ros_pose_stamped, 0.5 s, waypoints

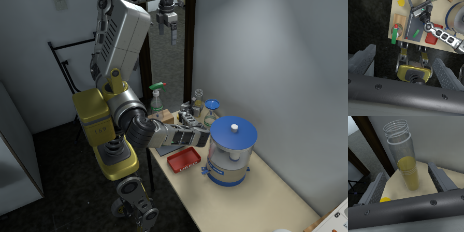R 535 151 146, 73 59 -34, 63 -78 -1, 80. L 367 168 618, 0 0 -100, 0 -100 0, 110. Base. Camera -144 -829 1151, 35 65 -68, 87 -48 -1
right_pose: {position: {x: 0.5355, y: 0.1506, z: 0.1455}, orientation: {x: -0.774, y: -0.270, z: -0.540, w: 0.192}}
right_gripper: {position: 0.0800}
left_pose: {position: {x: 0.3671, y: 0.1685, z: 0.6181}, orientation: {x: -1.000, y: 0.000, z: 0.000, w: 0.000}}
left_gripper: {position: 0.1100}
base: {forward: 0.0000, left: 0.0000, turn_left: 0.000}

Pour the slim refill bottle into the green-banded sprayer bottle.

right_pose: {position: {x: 0.5542, y: 0.1665, z: 0.1375}, orientation: {x: -0.774, y: -0.273, z: -0.539, w: 0.192}}
left_pose: {position: {x: 0.3671, y: 0.1680, z: 0.6183}, orientation: {x: -1.000, y: 0.000, z: 0.000, w: 0.000}}
base: {forward: 0.0001, left: 0.0000, turn_left: 0.000}
